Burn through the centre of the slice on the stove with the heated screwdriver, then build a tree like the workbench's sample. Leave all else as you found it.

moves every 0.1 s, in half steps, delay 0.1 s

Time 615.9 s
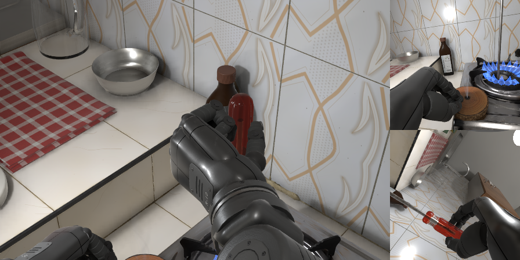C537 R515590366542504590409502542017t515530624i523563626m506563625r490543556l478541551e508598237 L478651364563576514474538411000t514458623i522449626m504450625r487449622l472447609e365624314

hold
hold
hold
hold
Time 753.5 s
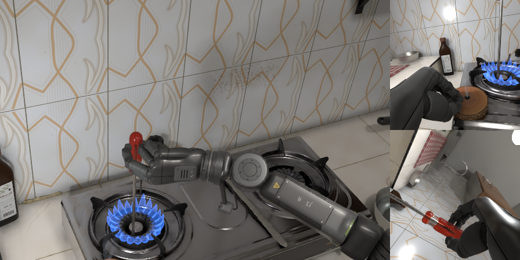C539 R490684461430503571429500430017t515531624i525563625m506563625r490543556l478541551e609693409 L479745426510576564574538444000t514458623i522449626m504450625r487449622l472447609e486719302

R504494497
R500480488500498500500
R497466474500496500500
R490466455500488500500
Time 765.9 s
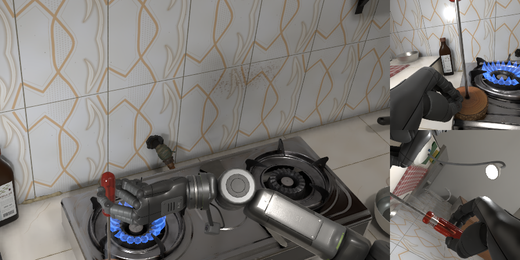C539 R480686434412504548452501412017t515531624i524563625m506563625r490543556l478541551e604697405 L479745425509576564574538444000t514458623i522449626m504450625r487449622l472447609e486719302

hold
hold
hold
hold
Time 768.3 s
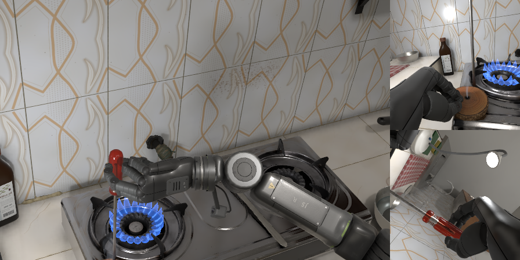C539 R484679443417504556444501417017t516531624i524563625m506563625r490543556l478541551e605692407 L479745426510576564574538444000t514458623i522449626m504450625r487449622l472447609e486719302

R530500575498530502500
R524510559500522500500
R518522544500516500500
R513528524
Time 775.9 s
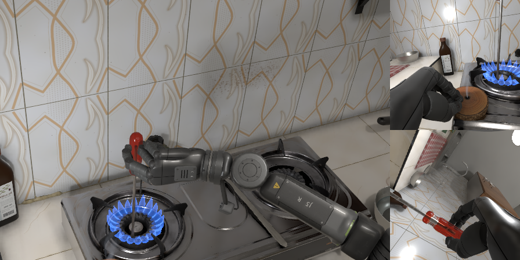C539 R490685461430504571429500430017t515531624i523563626m506563625r490543556l478541551e609693409 L479745426509576564574538444000t514458623i522449626m504450625r487449622l472447609e486719302

hold
hold
hold
hold
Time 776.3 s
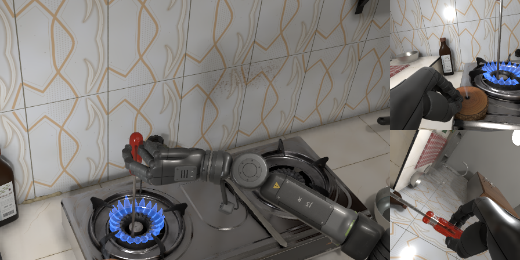C539 R490685461430504571429500430017t515531624i523563626m506563625r490543556l478541551e609693409 L479745426509576564574538444000t514458623i522449626m504450625r487449622l472447609e486719302

hold
hold
hold
hold
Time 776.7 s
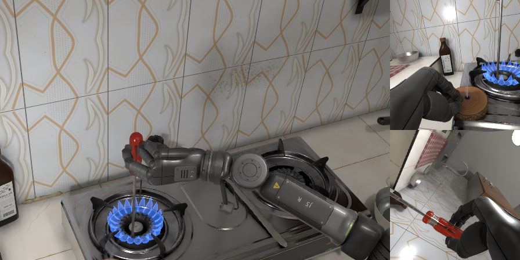C539 R490685461430504571429500430017t515531624i523563626m506563625r490543556l478541551e609693409 L479745426509576564574538444000t514458623i522449626m504450625r487449622l472447609e486719302

hold
hold
hold
hold
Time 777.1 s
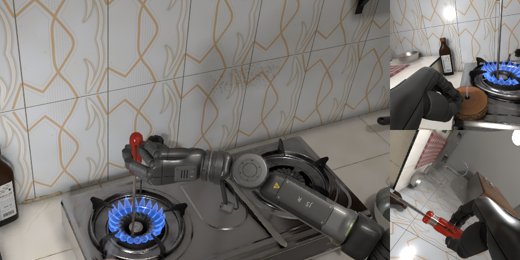C539 R490685461430504571429500430017t515531624i523563626m506563625r490543556l478541551e609693409 L479745426509576564574538444000t514458623i522449626m504450625r487449622l472447609e486719302

hold
hold
hold
hold
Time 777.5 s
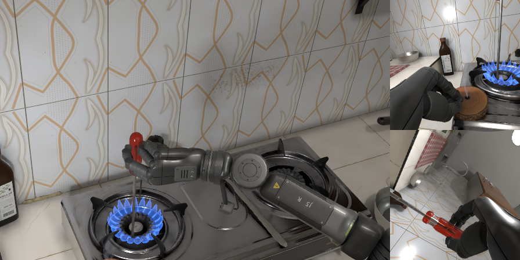C539 R490685461430504571429500430017t515531624i523563626m506563625r490543556l478541551e609693409 L479745426509576564574538444000t514458623i522449626m504450625r487449622l472447609e486719302

hold
hold
hold
hold
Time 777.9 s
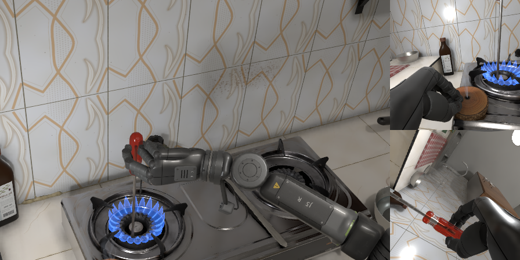C539 R490685461430504571429500430017t515531624i523563626m506563625r490543556l478541551e609693409 L479745426509576564574538444000t514458623i522449626m504450625r487449622l472447609e486719302

hold
hold
Rt500524491i499488496
hold
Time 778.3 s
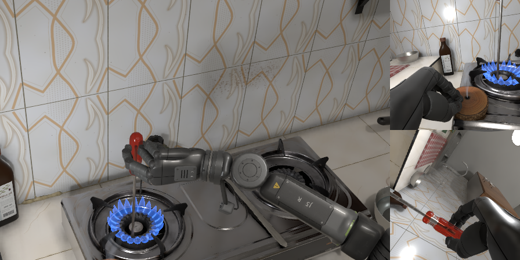C539 R490685461430504571429500430017t515531624i523563626m506563625r490543556l478541551e609693409 L479745426509576564574538444000t514458623i522449626m504450625r487449622l472447609e486719302

hold
hold
hold
hold
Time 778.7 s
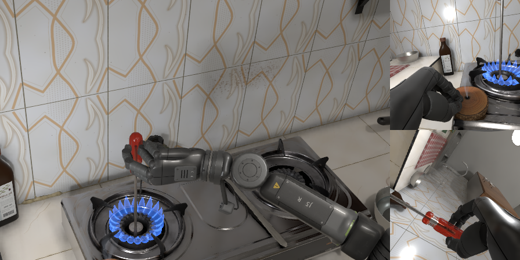C539 R490685461430504571429500430017t515531624i524563625m506563626r490543556l478541551e609693409 L479745426509576564574538444000t514458623i522449626m504450625r487449622l472447609e486719302

hold
hold
hold
hold
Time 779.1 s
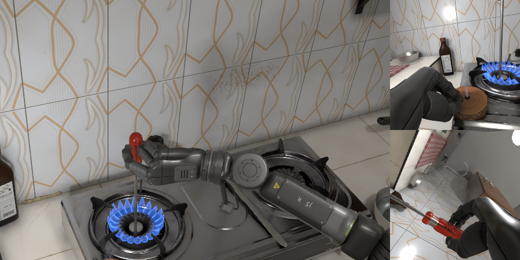C539 R490685461430504571429500430017t515531624i524563625m506563626r490543556l478541551e609693409 L479745426509576564574538444000t514458623i522449626m504450625r487449622l472447609e486719302

hold
hold
hold
hold
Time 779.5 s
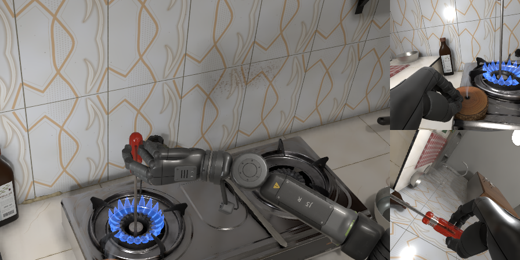C539 R490685461430504571429500430017t515531624i524563625m506563626r490543556l478541551e609693409 L479745426509576564574538444000t514458623i522449626m504450625r487449622l472447609e486719302

hold
hold
hold
hold
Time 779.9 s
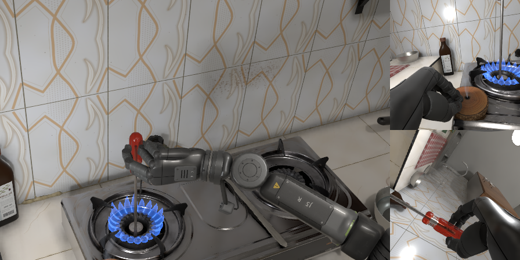C539 R490685461430504571429500430017t515531624i524563625m506563626r490543556l478541551e609693409 L479745426509576564574538444000t514458623i522449626m504450625r487449622l472447609e486719302

hold
Rt502524491m499487494
hold
hold
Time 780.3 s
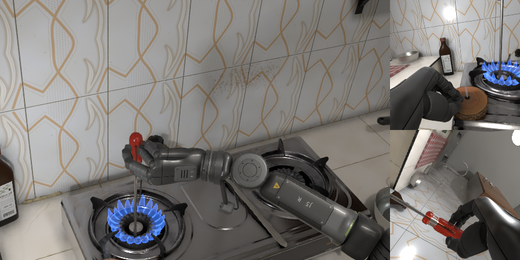C539 R490685461430504571429500430017t515531624i524563625m506563625r490543556l478541551e609693409 L479745426509576564574538444000t514458623i522449626m504450625r487449622l472447609e486719302

hold
hold
hold
hold
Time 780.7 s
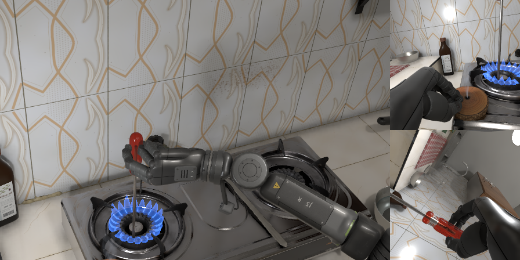C539 R490685461430504571429500430017t515531624i524563625m506563625r490543556l478541551e609693409 L479745426509576564574538444000t514458623i522449626m504450625r487449622l472447609e486719302

hold
hold
hold
hold
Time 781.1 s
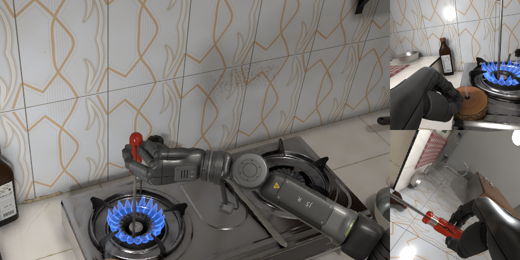C539 R490685461430504571429500430017t515531624i524563625m506563625r490543556l478541551e609693409 L479745426509576564574538444000t514458623i522449626m504450625r487449622l472447609e486719302

hold
hold
hold
hold
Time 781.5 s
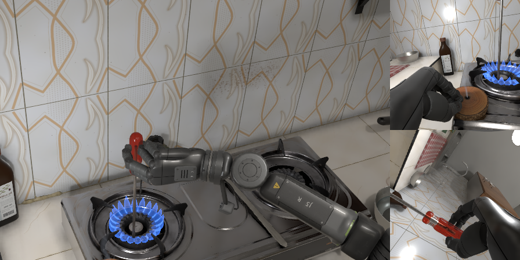C539 R490685461430504571429500430017t515531624i524563625m506563625r490543556l478541551e609693409 L479745426509576564574538444000t514458623i522449626m504450625r487449622l472447609e486719302

hold
hold
hold
hold
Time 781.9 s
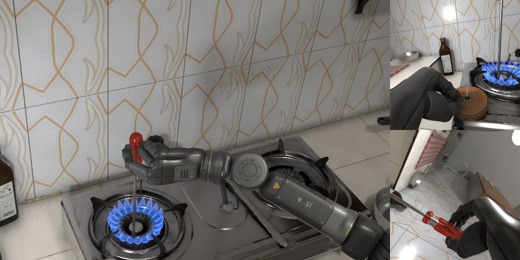C539 R490685461430504571429500430017t515531624i524563625m506563625r490543556l478541551e609693409 L479745426509576564574538444000t514458623i522449626m504450625r487449622l472447609e486719302

hold
hold
hold
hold
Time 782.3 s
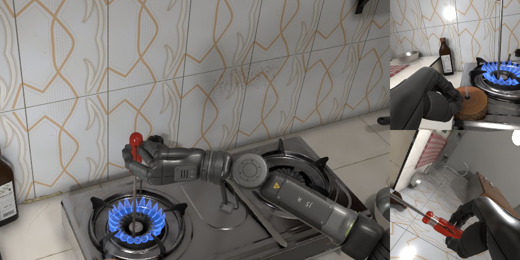C539 R490685461430504571429500430017t515531624i524563625m506563625r490543556l478541551e609693409 L479745426509576564574538444000t514458623i522449626m504450625r487449622l472447609e486719302

hold
hold
hold
hold
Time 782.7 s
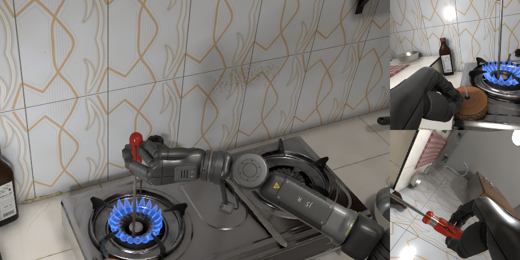C539 R490685461430504571429500430017t515531624i524563625m506563625r490543556l478541551e609693409 L479745426509576564574538444000t514458623i522449626m504450625r487449622l472447609e486719302

hold
hold
hold
hold
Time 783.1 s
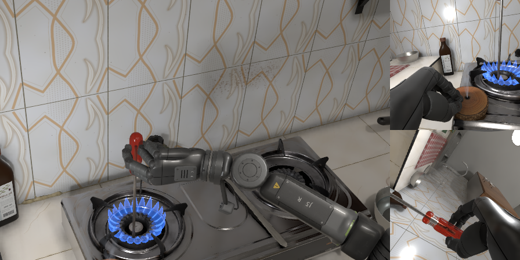C539 R490685461430504571429500430017t515531624i524563625m506563625r490543556l478541551e609693409 L479745426509576564574538444000t514458623i522449626m504450625r487449622l472447609e486719302

hold
hold
hold
hold
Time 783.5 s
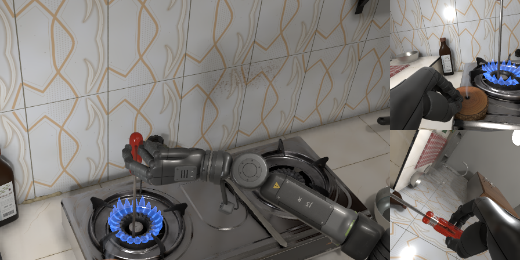C539 R490685461430504571429500430017t515531624i524563625m506563625r490543556l478541551e609693409 L479745426509576564574538444000t514458623i522449626m504450625r487449622l472447609e486719302

hold
hold
hold
hold
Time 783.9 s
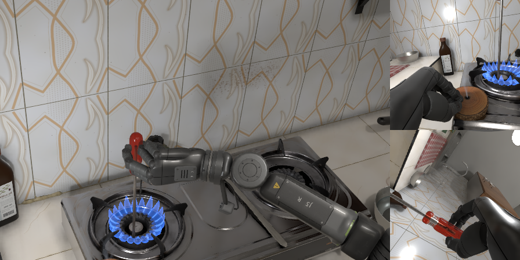C539 R490685461430504571429500430017t515531624i524563625m506563625r490543556l478541551e609693409 L479745426509576564574538444000t514458623i522449626m504450625r487449622l472447609e486719302

hold
hold
hold
hold
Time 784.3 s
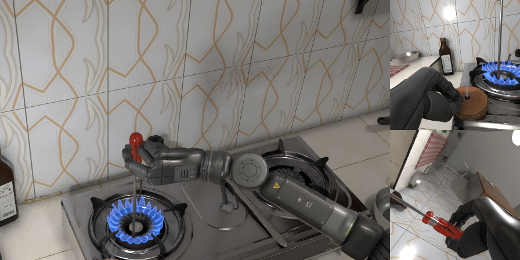C539 R490685461430504571429500430017t515531624i524563625m506563625r490543556l478541551e609693409 L479745426509576564574538444000t514458623i522449626m504450625r487449622l472447609e486719302

hold
hold
hold
hold
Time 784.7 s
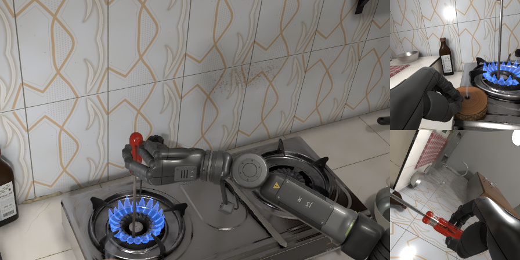C539 R490685461430504571429500430017t515531624i524563625m506563625r490543556l478541551e609693409 L479745426509576564574538444000t514458623i522449626m504450625r487449622l472447609e486719302

hold
hold
hold
hold
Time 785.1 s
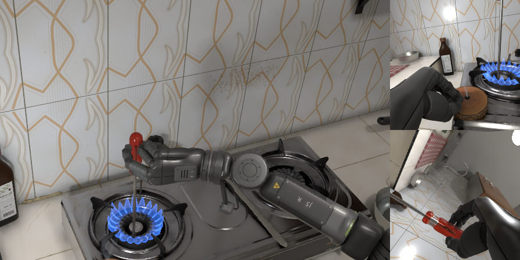C539 R490685461430504571429500430017t515531624i524563625m506563625r490543556l478541551e609693409 L479745426509576564574538444000t514458623i522449626m504450625r487449622l472447609e486719302

hold
hold
hold
hold
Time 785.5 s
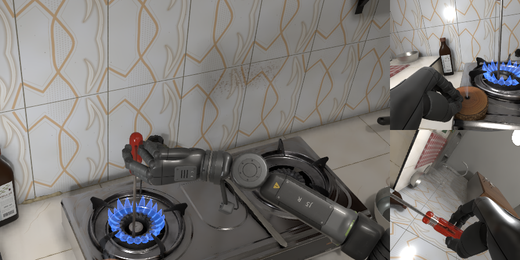C539 R490685461430504571429500430017t515531624i524563625m506563625r490543556l478541551e609693409 L479745426509576564574538444000t514458623i522449626m504450625r487449622l472447609e486719302

hold
hold
hold
hold
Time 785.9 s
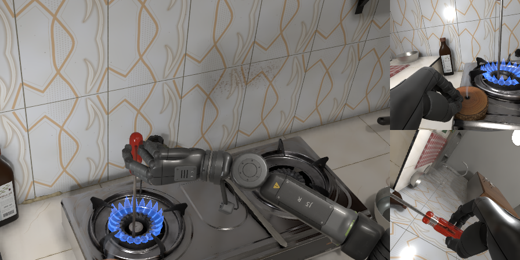C539 R490685461430504571429500430017t515531624i524563625m506563625r490543556l478541551e609693409 L479745426509576564574538444000t514458623i522449626m504450625r487449622l472447609e486719302

Rt503524491
hold
hold
hold
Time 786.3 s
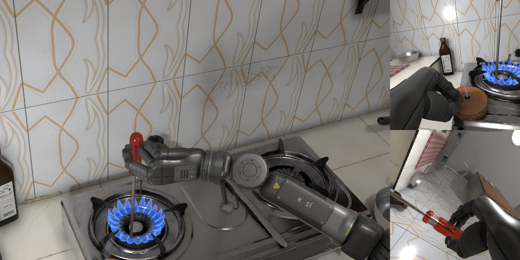C539 R490685461430504571429500430017t516531624i524563625m506563625r490543556l478541551e609693409 L479745426509576564574538444000t514458623i522449626m504450625r487449622l472447609e486719302

hold
hold
hold
hold
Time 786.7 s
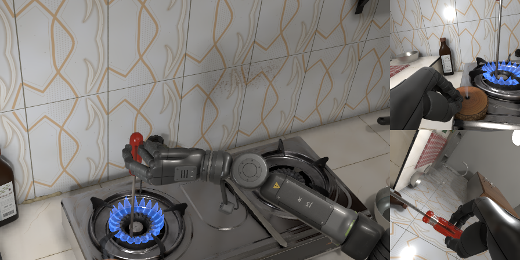C539 R490685461430504571429500430017t516531624i524563625m506563625r490543556l478541551e609693409 L479745426509576564574538444000t514458623i522449626m504450625r487449622l472447609e486719302

hold
hold
hold
hold
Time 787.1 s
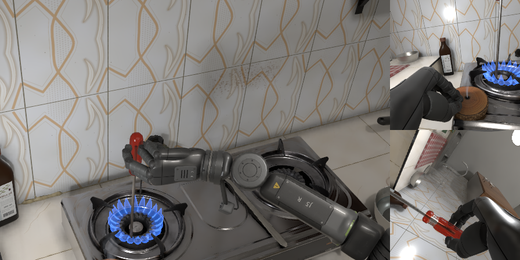C539 R490685461430504571429500430017t516531624i524563625m506563625r490543556l478541551e609693409 L479745426509576564574538444000t514458623i522449626m504450625r487449622l472447609e486719302

hold
hold
hold
hold
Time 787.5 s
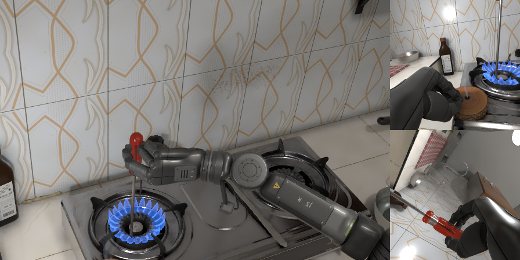C539 R490685461430504571429500430017t516531624i524563625m506563625r490543556l478541551e609693409 L479745426509576564574538444000t514458623i522449626m504450625r487449622l472447609e486719302

hold
hold
Rt501524491m499488495
hold
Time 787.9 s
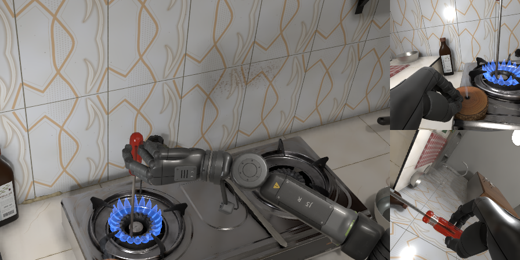C539 R490685461430504571429500430017t516531624i524563626m506563625r490543556l478541551e609693409 L479745426509576564574538444000t514458623i522449626m504450625r487449622l472447609e486719302

hold
hold
hold
hold
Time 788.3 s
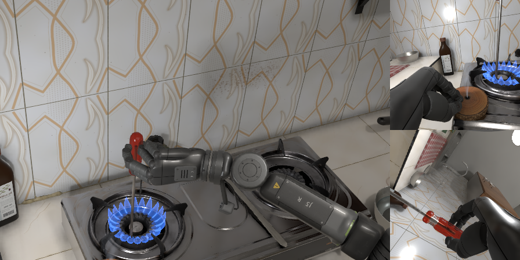C539 R490685461430504571429500430017t516531624i524563626m505563625r490543556l478541551e609693409 L479745426509576564574538444000t514458623i522449626m504450625r487449622l472447609e486719302

hold
hold
hold
hold
